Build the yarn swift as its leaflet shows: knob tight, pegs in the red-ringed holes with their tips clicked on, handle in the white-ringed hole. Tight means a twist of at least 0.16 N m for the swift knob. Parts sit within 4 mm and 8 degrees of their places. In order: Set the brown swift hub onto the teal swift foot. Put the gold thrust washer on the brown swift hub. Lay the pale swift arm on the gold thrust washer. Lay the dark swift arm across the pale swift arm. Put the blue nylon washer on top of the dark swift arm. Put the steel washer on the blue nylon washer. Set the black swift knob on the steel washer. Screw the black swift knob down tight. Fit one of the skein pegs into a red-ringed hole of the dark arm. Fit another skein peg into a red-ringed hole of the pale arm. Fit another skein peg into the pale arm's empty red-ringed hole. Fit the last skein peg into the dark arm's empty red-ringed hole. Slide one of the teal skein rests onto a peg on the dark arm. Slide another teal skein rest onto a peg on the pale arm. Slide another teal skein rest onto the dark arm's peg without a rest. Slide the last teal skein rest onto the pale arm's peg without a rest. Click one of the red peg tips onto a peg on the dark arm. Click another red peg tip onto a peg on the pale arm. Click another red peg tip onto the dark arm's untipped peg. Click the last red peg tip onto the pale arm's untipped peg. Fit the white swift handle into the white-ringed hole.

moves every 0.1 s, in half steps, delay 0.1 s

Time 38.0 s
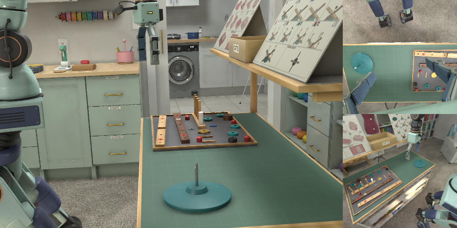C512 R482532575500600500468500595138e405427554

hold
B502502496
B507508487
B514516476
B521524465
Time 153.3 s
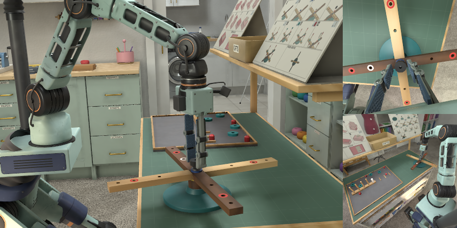C512 R515586501500600501550501413045e444485542

R500500500500396500500
R500498500500396500500e485504476
R500500500500394500500
R500500500500394500500
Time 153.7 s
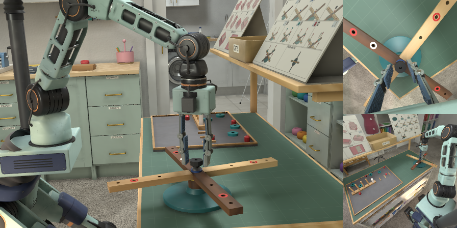C512 R515586501500600501597500474045e442486538

R500500500500398500500
R499500498500396500500
R500502500502396499500e485508474
R500500500502394499500
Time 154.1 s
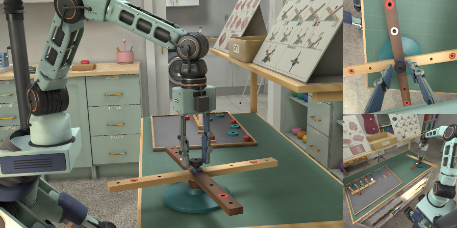C512 R515586502500600501581500559045e438487532

R499500498500398500500
R500500500500396500500
R500500500500396500500e486510473
R500500500499394498500
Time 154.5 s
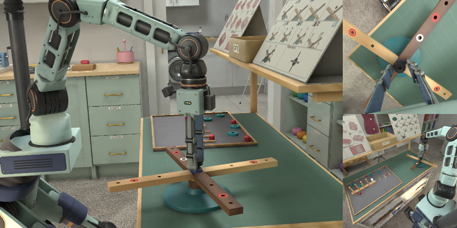C512 R515586501500600501526499596045e437488529

R500500500499396498500
R500500500500398500500
R500500500500396500500e489518470
R500500500500394500500
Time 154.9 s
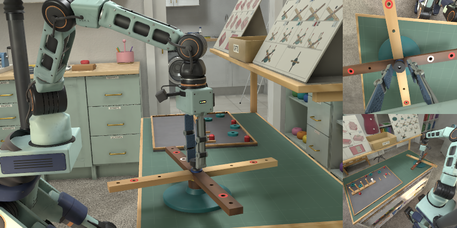C512 R515586501500600501442499582045e433491522

R500502500500394500500
R500500500500398500500
R500500500500396500500
R500500500500394500500e489524470
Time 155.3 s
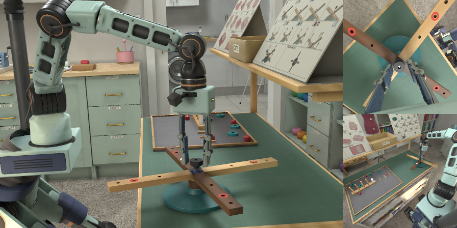C512 R515586501500600501402500517045e431495517

R500500500500394500500
R501500497499394498500
R500500500499418498500
R500502500500462500500
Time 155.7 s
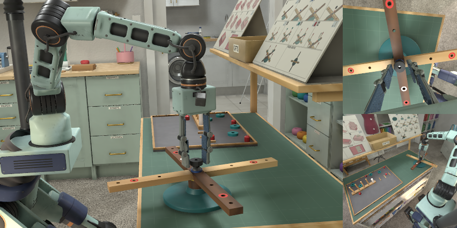C512 R515586501500600500412500452045e429499512

hold
hold
R500498500500500500477
hold
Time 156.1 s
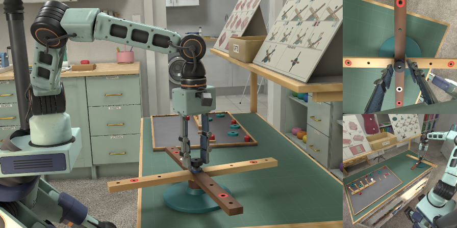C512 R515586501500600501417500444045e429500511

R500500500
hold
hold
hold
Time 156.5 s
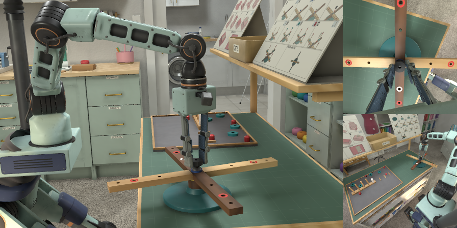C512 R515586501500600500417500444033e429500511

R500500500500524500500
R498500501500566500500e504488512
R498500501500594500500
R498500501500602500500
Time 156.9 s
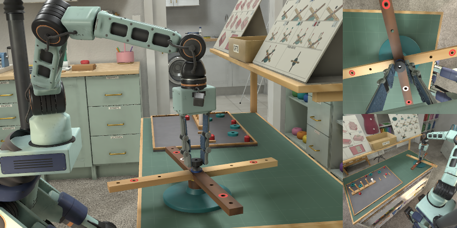C512 R515586501500600500402500481033e430497513

R498500501500606500500
R498500501501604502500
R498500501500604500500e509486522
R498500501500606500500
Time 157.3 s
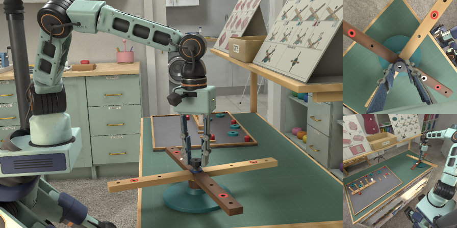C512 R515586501500600500412500548033e432494518

R498500501501606502500
R498500501500606500500
R498500501500604500500
R498500501501604502500
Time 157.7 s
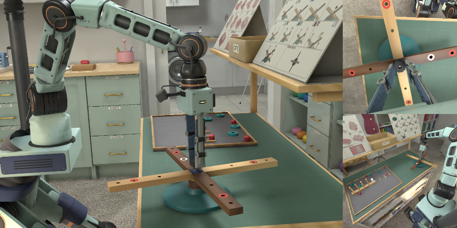C512 R515586501500600500472500596033e434491524

R498500501501606502500e511490521
R496500502501606502500
R496500502501606502500
R497500504503604501500
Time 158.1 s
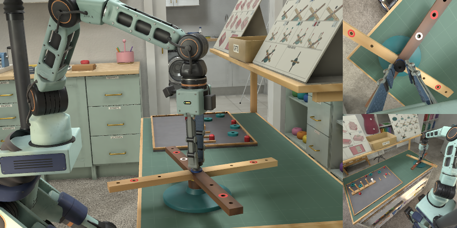C512 R515586501500600500548500588033e437488529

R497500504503606501500
R497500504502606499500e509494518
R497500504502606499500
R499500503502604499500
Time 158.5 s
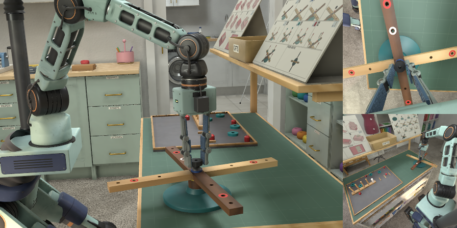C512 R515586501500600500596500528033e439487534

R499500503502604499500
R499500503502604499500
R499500503500606500500e508496516
R499500503500606500500
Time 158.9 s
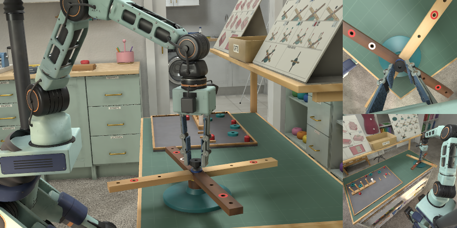C512 R515586501500600501587500451033e442486538

R499500503500604500500
R499500503500604500500
R499500503500606500500
R499500503501604502500
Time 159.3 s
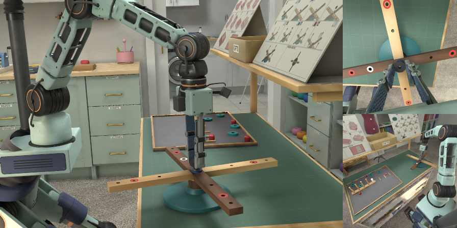C512 R515587501500600501528501404033e444485542

R499498503501582502500
R499498503500538500500
R499498503500510500500
hold
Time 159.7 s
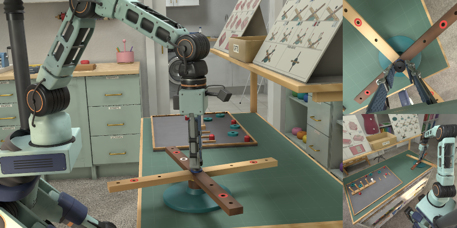C512 R515587501500600500481500402033e446485546

hold
R499498503500498500512
hold
hold
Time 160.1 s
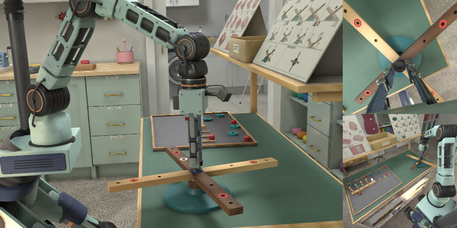C512 R515586501500600500481500402035e446485546

hold
hold
hold
R502502499500476500500e495502487
R502502499500434500500
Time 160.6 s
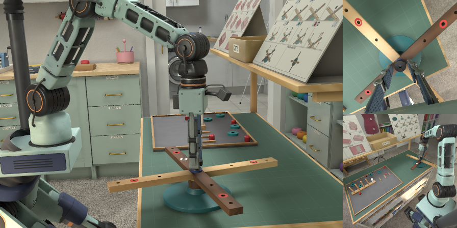C512 R515586501500600500481500402045e446485546

R499500498500406500500
R500498500500398500500
R500500500500396500500
R500500500500396500500
